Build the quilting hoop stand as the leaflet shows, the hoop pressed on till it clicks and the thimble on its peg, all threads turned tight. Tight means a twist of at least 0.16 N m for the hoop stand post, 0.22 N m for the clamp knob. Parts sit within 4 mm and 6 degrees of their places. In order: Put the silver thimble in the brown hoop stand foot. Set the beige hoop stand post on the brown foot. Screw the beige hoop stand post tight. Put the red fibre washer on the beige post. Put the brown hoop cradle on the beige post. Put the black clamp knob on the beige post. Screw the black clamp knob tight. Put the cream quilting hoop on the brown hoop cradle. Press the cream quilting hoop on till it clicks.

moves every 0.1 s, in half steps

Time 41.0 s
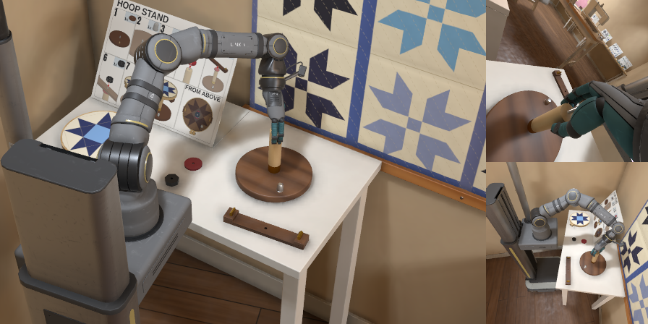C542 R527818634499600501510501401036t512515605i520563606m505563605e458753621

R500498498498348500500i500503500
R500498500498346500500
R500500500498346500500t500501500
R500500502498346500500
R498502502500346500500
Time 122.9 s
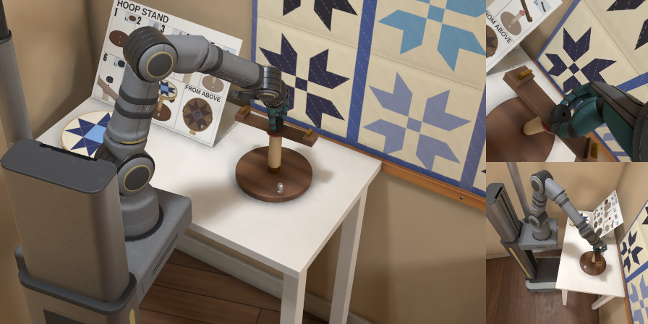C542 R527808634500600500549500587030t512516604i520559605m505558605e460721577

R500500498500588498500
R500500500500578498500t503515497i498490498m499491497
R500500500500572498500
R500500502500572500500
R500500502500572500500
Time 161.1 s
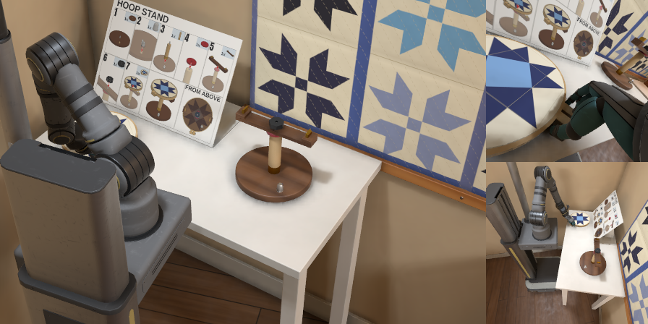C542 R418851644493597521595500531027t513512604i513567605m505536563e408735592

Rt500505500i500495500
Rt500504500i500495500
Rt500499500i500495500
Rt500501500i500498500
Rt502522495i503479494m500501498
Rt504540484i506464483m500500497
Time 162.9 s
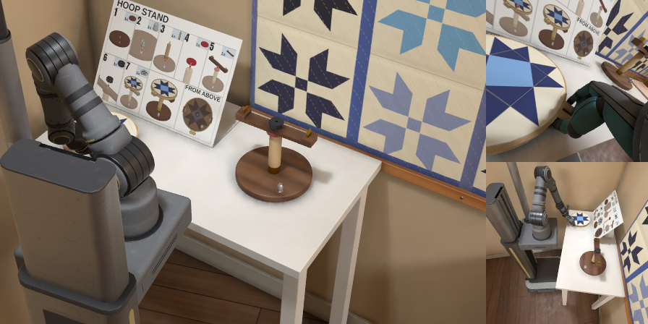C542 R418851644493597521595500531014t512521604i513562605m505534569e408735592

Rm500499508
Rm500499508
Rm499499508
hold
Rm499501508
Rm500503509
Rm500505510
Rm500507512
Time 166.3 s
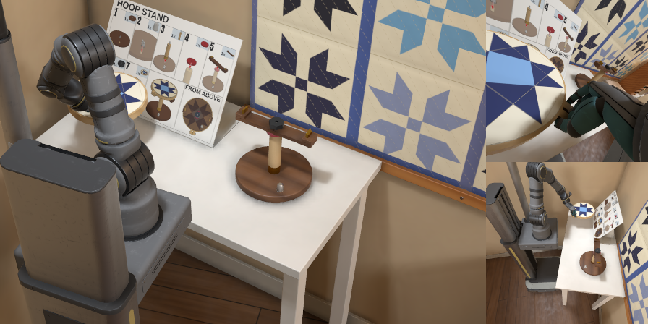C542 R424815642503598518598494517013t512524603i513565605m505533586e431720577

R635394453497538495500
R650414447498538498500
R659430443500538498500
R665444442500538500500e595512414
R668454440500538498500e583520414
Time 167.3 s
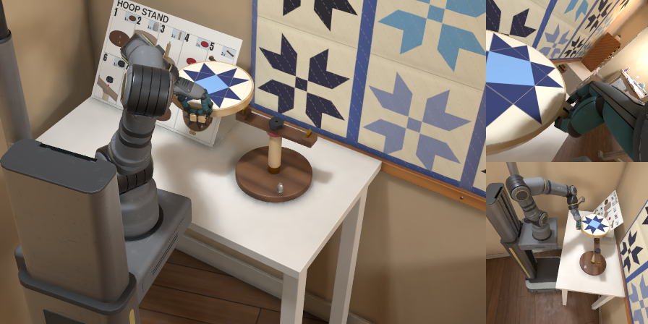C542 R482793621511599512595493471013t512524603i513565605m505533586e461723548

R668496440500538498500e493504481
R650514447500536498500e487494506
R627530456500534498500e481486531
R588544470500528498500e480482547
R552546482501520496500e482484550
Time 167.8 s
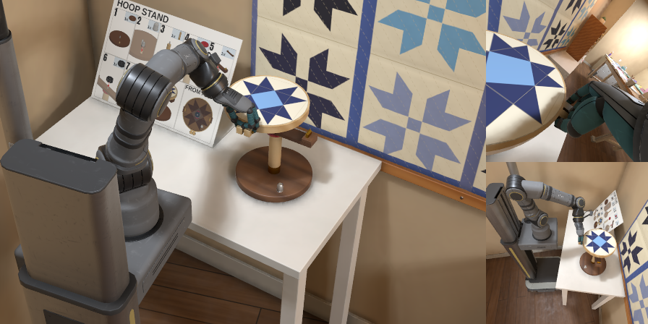C542 R508796612513599509586493450013t512524603i513565605m505533586e459722548

R524536492
hold
hold
hold
hold
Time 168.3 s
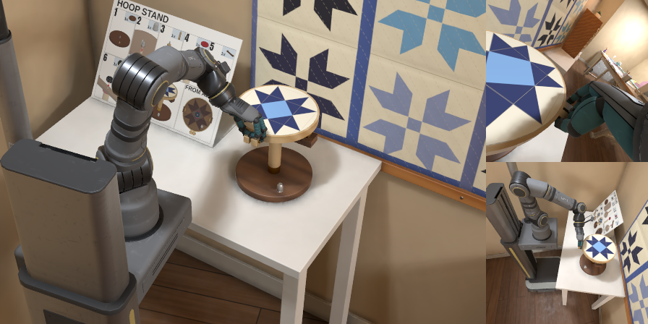C542 R511800611515599509584492446013t512524603i513565605m505533586e457721553

hold
hold
R502500502
hold
R500500502
R500500502
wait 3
R502502502
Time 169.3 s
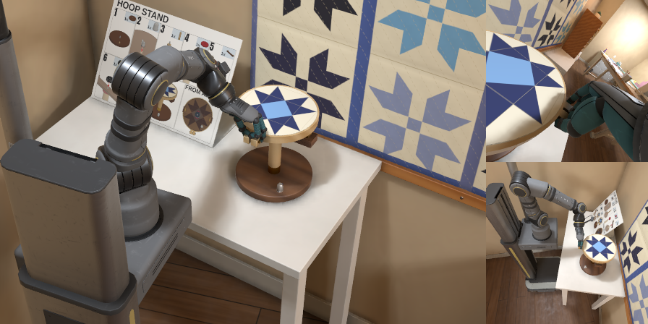C542 R511801611515599509584492446013t512524603i513565605m505533586e457721553

R502506502502502498500
R502508502
R502510502502504498500
R502510500
R502512500
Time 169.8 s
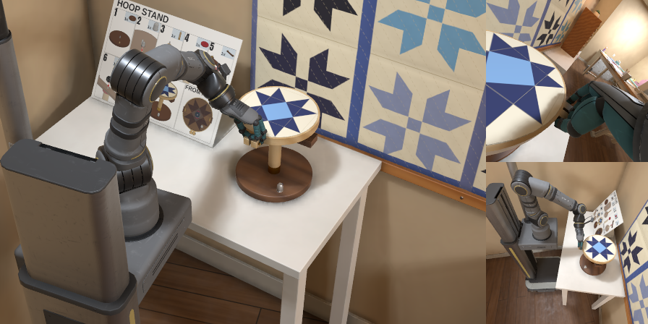C542 R511802611516598509583492444013t512524603i513565605m505533586e456720555

R500514500
R500514500
R500514500
R502512502
R502512502
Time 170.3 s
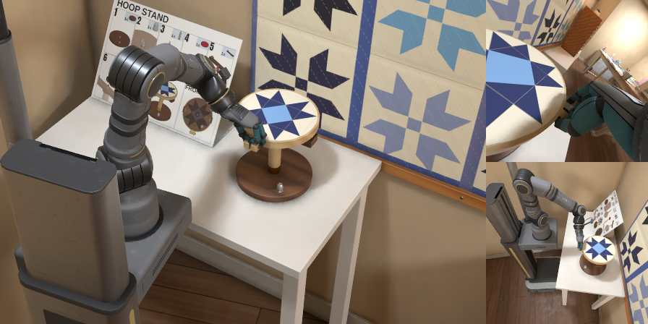C542 R511805611516598509583492444013t512524603i513565605m505533586e455720558

hold
hold
R500502500
hold
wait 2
R502500502t505531484i506458482m500500503
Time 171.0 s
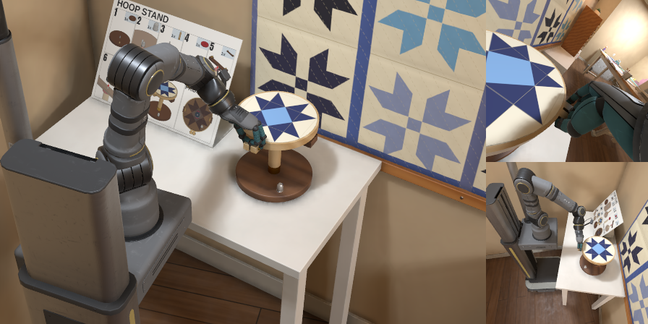C542 R511806611516598509583492444013t512524603i513565605m505533586e455720559

Rt502512497i502484498m500500501
Rt500499500i500501500m500501500
Ri500503500
Rt500500499i500503499
Rt500499500i500502500
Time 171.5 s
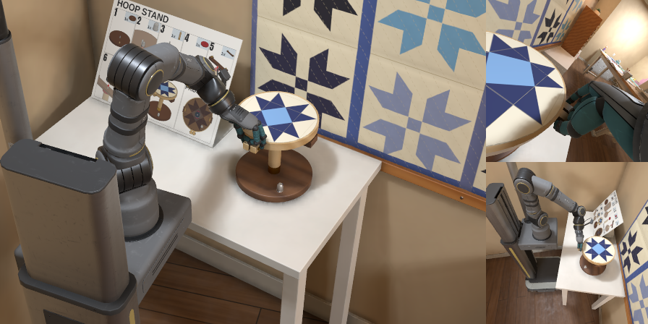C542 R511806611516598509583492444017t511521603i513568605m505533585e455720559

Rt501492500i500505500m500500493
Rt501488500i500506500m500501485
Rt501491501i500503500m500503480
Rt501496501i500499500m500501489
Ri500497500m500501494
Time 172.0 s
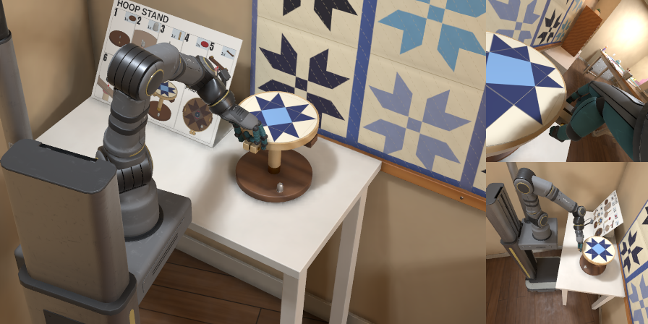C542 R511806611516598509583492444030t513511604i513571605m505535566e455720559

Ri500496500m500501497
R502498500i500496500
R502488500m500501498
R502476500
R502456502
R505440507
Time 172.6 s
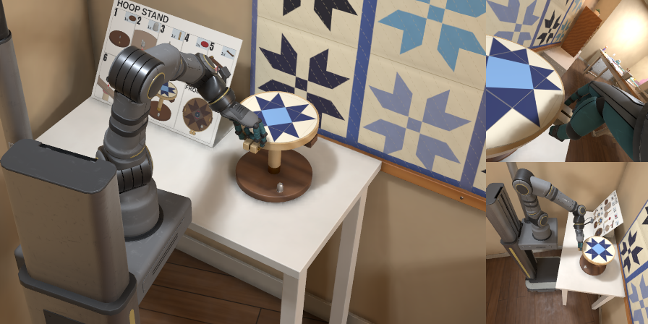C542 R511803611516598509583492444029t513511605i513568605m505536563e456720556

R521436532497500504500e503500507
R539446557495500507500e479490570
R551466575492500511500
R556480580492500511500
R556492580494500511500
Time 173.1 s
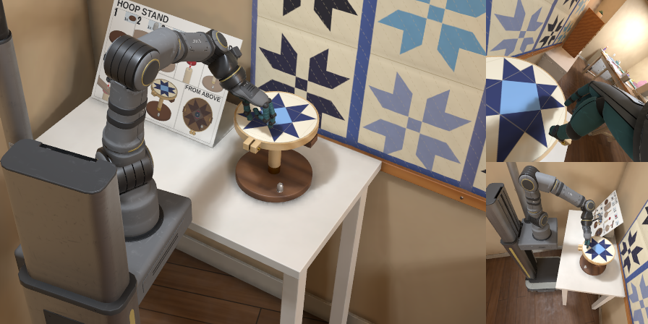C542 R517795620510599506583495444029t513511605i513568605m505536563e450719569

R556502580494500511500
R556518578492498513500
R548532564492498515500
R535538546494498513500
R520532528496500510500
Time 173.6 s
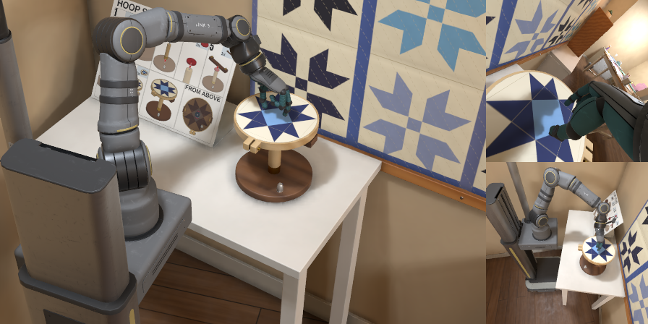C542 R526797632502600500583498444029t513511605i513568605m505536563e443727598

hold
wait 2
R502500500
hold
hold
R502504500
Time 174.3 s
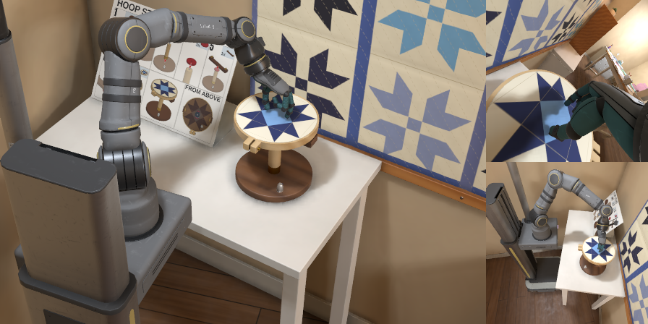C542 R527800634500600500583500444029t513511605i513568605m505536563e444729601

R502510498
R500516498
R500518500
R500518500
R500520500
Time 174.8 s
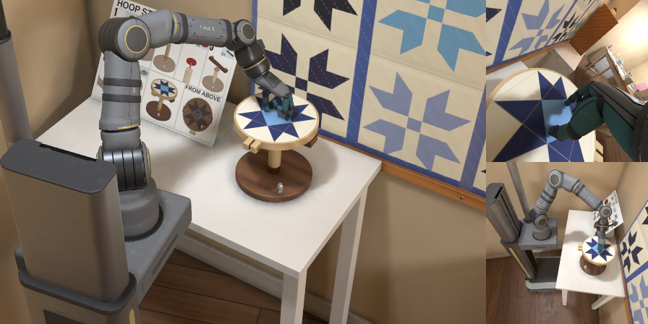C542 R527802634500600500583500444029t513511604i513568605m505536563e444729602

R502524500
hold
hold
Rt500501500
hold
Ri500501501
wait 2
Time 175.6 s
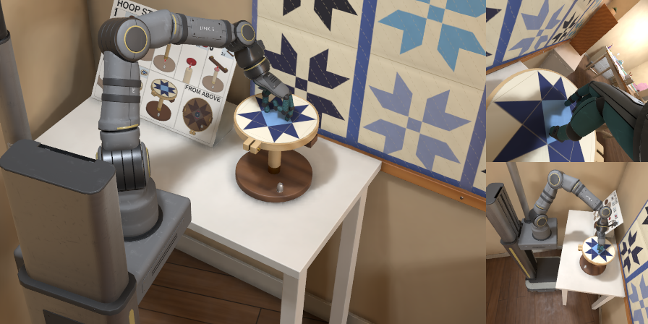C542 R527802634501600500583499444029t512510604i512567605m505536563e444730602

R502500502500500502500t500497501i500506501
R500496502t500490501i500513500
R500474500t500481500i501521499
R497450495t501475496i502527494
R479422482t500485497i501515496
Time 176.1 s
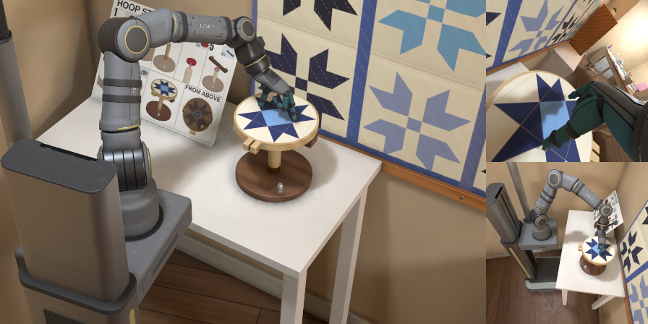C542 R527798634500600500583500444061t513490603i513590603m505536563e444729601

R459408465t500495498i500502499
R436410447t500501501i499498501
R420420432498500502500
R418442430497500504500
R425462435
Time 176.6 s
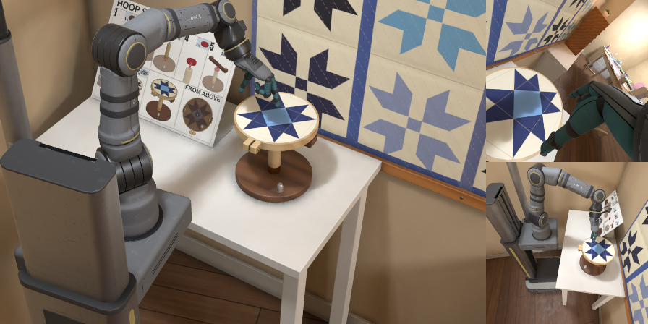C542 R514783624500600501583500444062t513489603i513590604m505536563e445719577

R445486451
R461498465
R475504478
hold
hold
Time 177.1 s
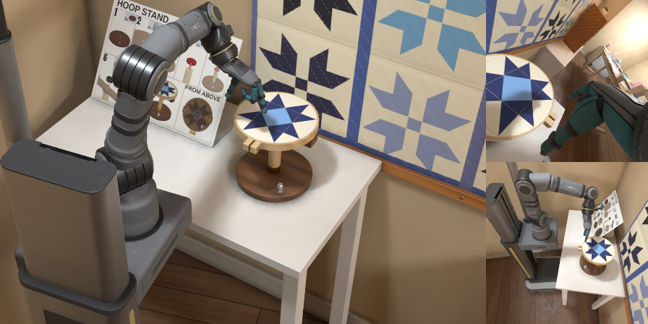C542 R507782618499600500583501444061t513489603i513590604m505536563e457720559

hold
hold
hold
R502500502
hold
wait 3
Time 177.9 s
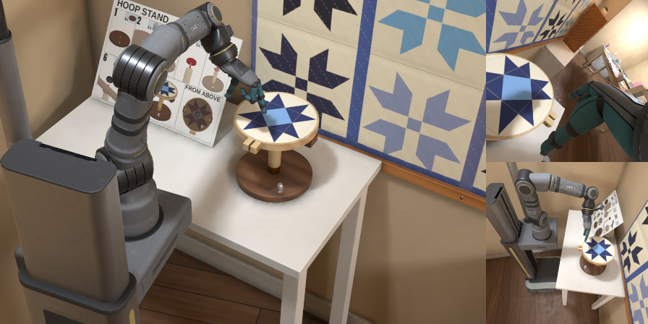C542 R507782618499600500583501444061t513489603i513590604m505536563e457720559

hold
hold
hold
hold
hold
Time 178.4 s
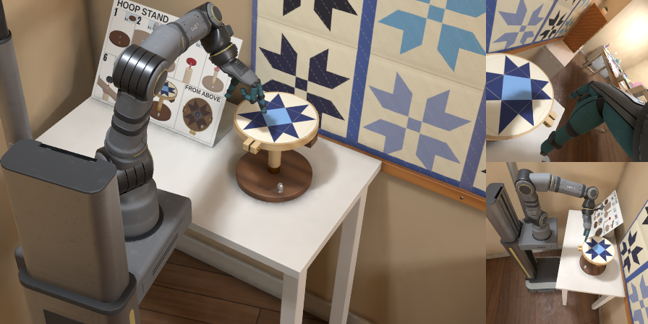C542 R507782618499600500583501444061t513489603i513590604m505536563e457720559

done
